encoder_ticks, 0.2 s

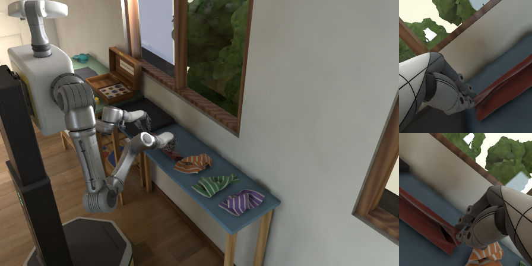R joints -7 25 -37 117 -27 -46 49, 511 -171 74, 43 6 -90, 89 12 43, 0, tips 17 41 135, 27 54 135, 7 54 136, -11 47 60. L joints 9 24 -61 111 -39 -66 72, 508 50 75, 43 -4 -90, -90 9 -43, 0, tips 17 -41 135, 26 -54 136, 7 -54 137, -11 -47 60. Torso joints 813. Base. Camera -284 -1373 1137, 52 65 -56, 79 -61 3
1965,2336,1625,3385,1741,1524,2608,0,17,41,135,27,54,135,7,54,136,-11,47,60,2150,2317,1354,3310,1604,1298,2862,0,17,-41,135,26,-54,136,7,-54,137,-11,-47,60,813,0,0,2048

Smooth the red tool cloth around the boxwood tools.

1924,2321,1635,3360,1665,1596,2644,0,18,54,131,24,47,133,6,48,132,-11,47,60,2129,2327,1338,3291,1538,1326,2914,0,19,-57,130,24,-47,133,6,-45,132,-11,-47,60,812,0,0,2048
